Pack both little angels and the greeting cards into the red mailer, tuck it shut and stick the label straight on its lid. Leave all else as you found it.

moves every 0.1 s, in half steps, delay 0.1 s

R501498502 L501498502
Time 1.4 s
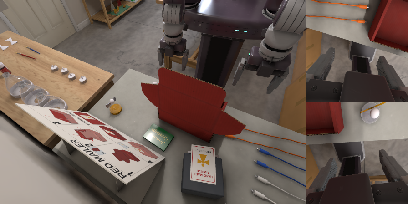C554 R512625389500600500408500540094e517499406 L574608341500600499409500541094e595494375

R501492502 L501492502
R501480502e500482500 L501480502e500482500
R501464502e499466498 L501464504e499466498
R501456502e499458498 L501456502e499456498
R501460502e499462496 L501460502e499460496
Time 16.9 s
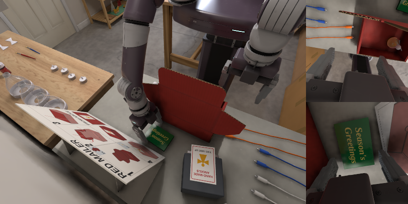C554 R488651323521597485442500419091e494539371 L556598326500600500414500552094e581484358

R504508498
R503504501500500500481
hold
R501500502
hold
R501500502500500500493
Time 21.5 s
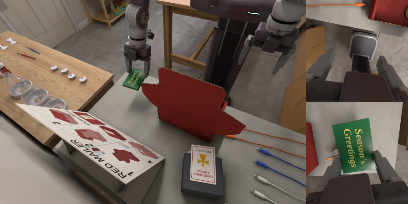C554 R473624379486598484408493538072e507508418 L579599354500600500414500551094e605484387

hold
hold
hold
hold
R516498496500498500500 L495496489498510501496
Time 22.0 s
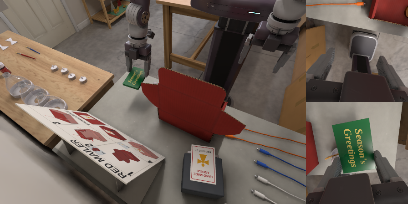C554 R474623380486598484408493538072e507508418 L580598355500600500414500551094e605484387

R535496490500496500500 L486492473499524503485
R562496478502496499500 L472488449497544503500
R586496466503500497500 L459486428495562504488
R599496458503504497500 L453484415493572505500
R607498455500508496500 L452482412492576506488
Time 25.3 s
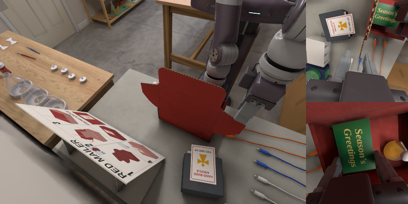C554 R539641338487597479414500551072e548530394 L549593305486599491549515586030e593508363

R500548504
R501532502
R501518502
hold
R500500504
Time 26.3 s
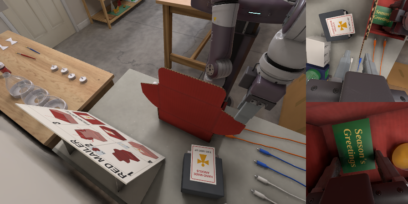C554 R539653339486597478414499551083e548540393 L550593305486599491549515586030e593509363

hold
R502494504
R502486504
R499468503
R499444503
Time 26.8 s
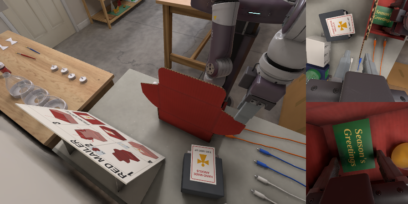C554 R539651339487597478414500551083e548539393 L549593305486599491549515586030e593508363

R500422504
R498404505
R478408520502500499494
R448430546504500498500
R424458567506498498490
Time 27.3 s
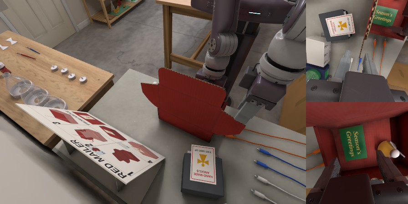C554 R535630341487597478414500551077e546521397 L550592305486599491549515586030e593508363

R413478576506498500500
R409486578506500500493
R411488577506502498500
R410488579506504498494
R411488577506504498500
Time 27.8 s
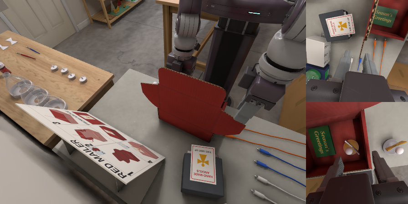C554 R512624361489598482414500551058e532509406 L549593305486599491549515586030e593509363

R416488573506504498495
R422488568504506498500
R438490552
R457494538503504501500
R479496522
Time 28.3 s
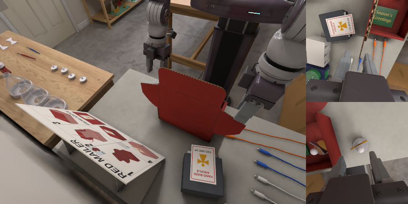C554 R493622377490598484416500554053e518504416 L549592305486599491549515586030e593509363

R491496510
R499498503502500499500
hold
hold
hold
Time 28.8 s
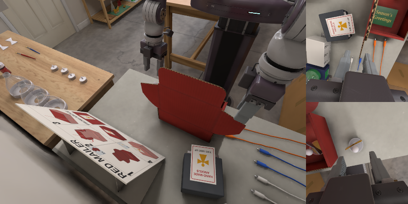C554 R491621379491599486416500555053e516504417 L549593305486599491549515586030e593509363

R502508499498500501496
R503522497498498501488
R503540492
R501554491500498500494
R499558492
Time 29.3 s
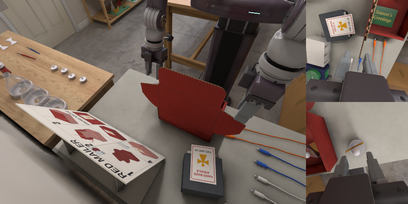C554 R491628377491598485416500554035e515508414 L549592305486599491549515586030e593509363

R498552494
R498536496
R499520498498500501493
R500510500
R501504502500500500484
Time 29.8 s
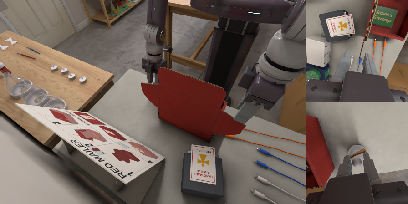C554 R490639375491598485416500554028e512518410 L549592305486599491549515586030e593508363

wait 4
R501498502500500500490
hold
hold
R501492502
R503480501
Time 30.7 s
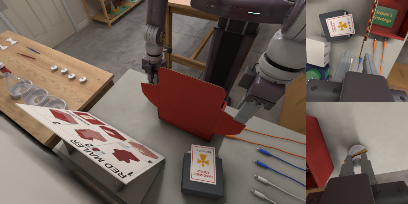C554 R490639375491599485416500554019e512519410 L549593305486599491549515586030e593509363

R503460501
R504442498
R508424483499502503500
R515414468
R523410451498504501500
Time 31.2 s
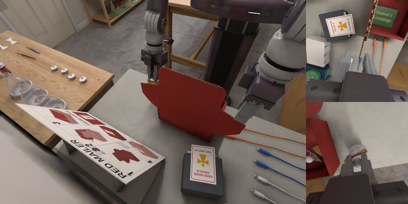C554 R491625373490598485416500554019e515510413 L549592305486599491549515586030e593508363

R533418438496504502500
R546442429496500502500
R559466419496498502500
R566488414494496502500
R566500414494496502500
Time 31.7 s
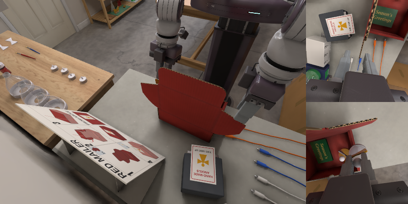C554 R502609354487598482417499555019e526503411 L549592305486599491549515586030e593509363

R562508422494496500500
R553512434494494500500
R538510456494494502500
R523506473496496502500
R511502489
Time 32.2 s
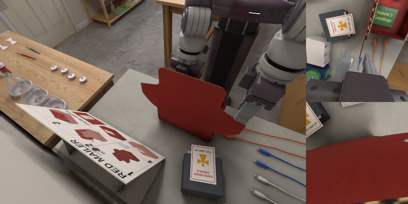C554 R516612337486597479414499552019e535511402 L549593305486599491549515586030e593508363

hold
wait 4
R500498504
hold
hold
hold
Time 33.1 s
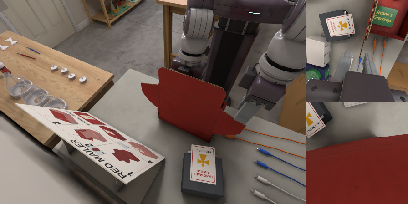C554 R516612336487597478414500551019e535512401 L549593305486599491549515586030e593508363

R501510502
R501526502
R501548502
R501564502
R501570502
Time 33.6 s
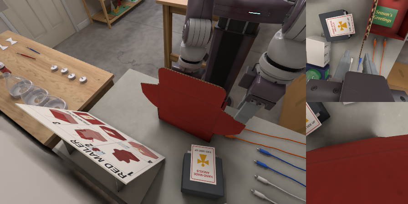C554 R516620336487597479414499551019e535516399 L549592305486599491549515586030e593508363

R502568504
R502558504
R501544502
R501528502
R501516502
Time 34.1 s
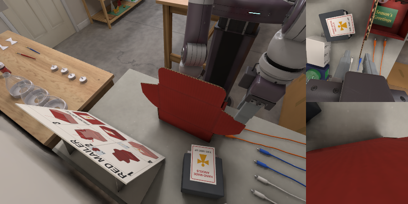C554 R516636336487597478414500551019e534528395 L549592305486599491549515586030e593508363

R501506502
hold
hold
R500498504500500500515
hold
R501498502
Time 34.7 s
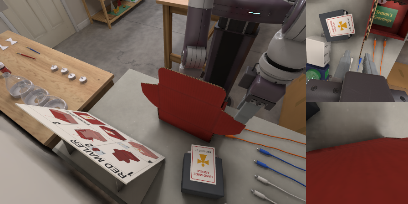C554 R516638336487597478414500551021e534530395 L549593305486599491549515586030e593508363

hold
hold
R501490502
R500478504
R500456504500498500500
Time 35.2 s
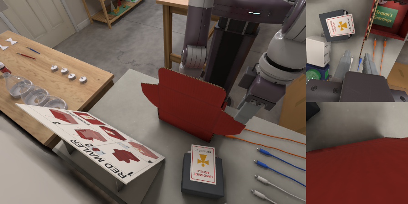C554 R516636336487597478414500551034e534529395 L549593305486599491549515586030e593508363

R498436510500494500500
R485422532502478504500
R474418557504458509500
R464416569507444512500
R458416570510438513497
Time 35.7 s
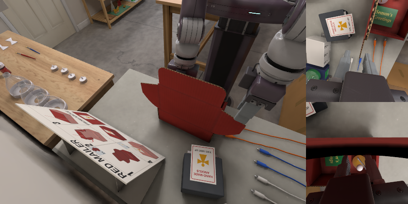C554 R513618344487596476405495531034e533513402 L549593305486599491549515586030e593508363

R450414552510432513500
R446414532512430512500
R443426509514430512500
R444440491513430510500
R446460480512428508500
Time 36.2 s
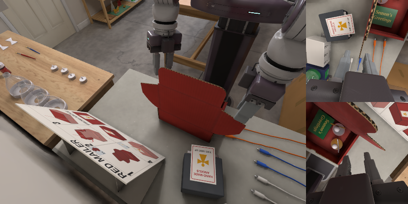C554 R499597352491597478407484468031e527497415 L549592305486599491549515586030e593509363

R450476473510430509500
R456490473509434507500
R464498476506444504500
R475500482503460503500
R485500491502474504500
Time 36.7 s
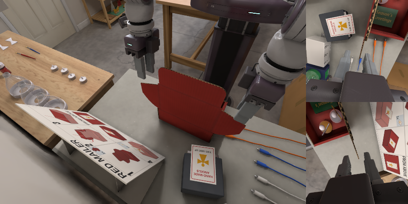C554 R487593345498599484442486420031e518505410 L549593305486599491549515586030e593508363

R494498496
hold
hold
R503498501500500500500
hold
hold
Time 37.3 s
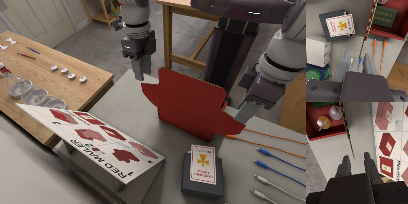C554 R485593344499599484449486415031e517507409 L549592305486599491549515586030e593508363

hold
hold
hold
R503498503
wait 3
R505524502 L503522507500502500500
R508550503500500500495 L507546510500502500496
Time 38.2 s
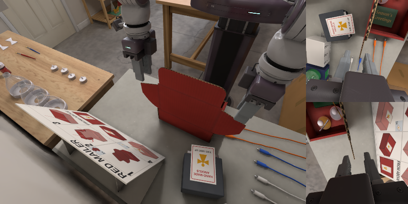C554 R486593344499599484449486415031e517507409 L549592305486599491549515586030e593508363

R508558503 L505556507
R503550503498500501487 L502548504500500500490
R501534502 L502536504
R502520504499504498500 L502520504498498501500
R507508510498518496500 L506508508502482504500
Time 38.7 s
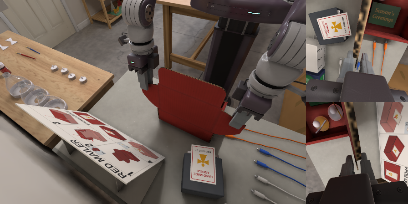C554 R486606344498599484449485415018e516513406 L550605306487599491550514586018e591514361

R511500515497534497500 L509500516502464506500
R514498518496552495500 L509498520503448507500
R516498517496562491497 L508496523505438507497
R518498516496562491500 L506498524505438507500
R519498514496558495500 L502498525502442506500
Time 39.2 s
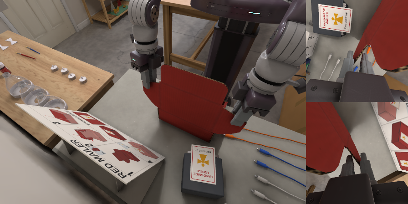C554 R489607347497598482421486440015e517510408 L551606309485598489515514598019e592510363

R523498512494558496500 L500498526500442506500
R526498511491558495500 L498498527500442511500
R527496508489560494500 L496498528499442513500
R528496505485558491500 L494498526498440516500
R529498501483556490500 L487496525498442520500
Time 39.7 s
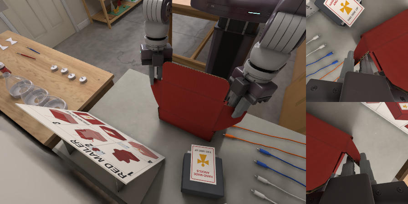C554 R495608350491597478401489491016e522505410 L551606316484597482461511591017e592505368

R526500500480554489500e513484501 L484498524497448523500e498496512
R525500498478548490500 L485502521499454524500
R523502497476540490500 L488508518499460522500
R514502498485522495500 L494506511499478513500
hold
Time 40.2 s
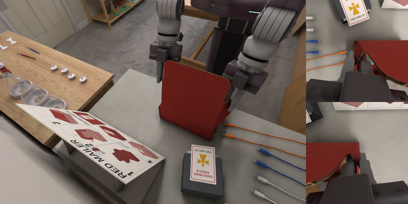C554 R501608349486593465408501538016e526501412 L548607321476593471422499563016e592502373

hold
R501498502500500500500 L501498502500500500500
R501498502
hold
hold
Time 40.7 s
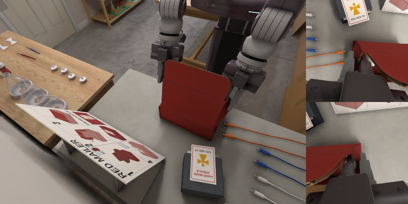C554 R501608349486592464409502541016e526501412 L548607321475592471421498561016e592502374

hold
R504500500492502501500 L497502503496498506500
R506500498484506503500 L495504504490494513500
R507500497481506501500 L495506504489492515500
R507502495481506501500 L494508502489492515500
R507504495481506501500 L494510502489494515500
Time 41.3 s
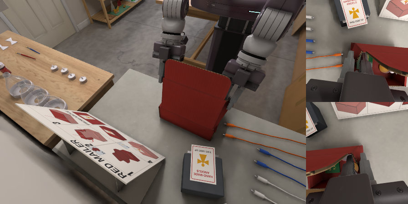C554 R502608349482588455411505544016e527500413 L547607322469588463418495557016e592502375

R506502498481506501500 L493512503490494517500
R506502498481506501500 L493512505492494517500
R509504496484508498500 L492516508494492516500
R514506496489510494500 L491516508495492515500
R513506495493510503500 L491516510485490511500
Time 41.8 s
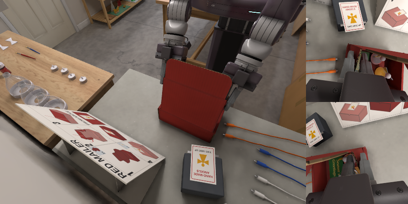C554 R504609348479580443414512549016e528502413 L545610323460579454416488553016e593505376

R508506494495512515500 L493514509471488504500
R506506500496512521500 L499514507464488502500
R505506502490510524500 L499516507466488501500
R504506500490506517500 L499512507475492502500
R502502499495502509500 L500506504487496501500
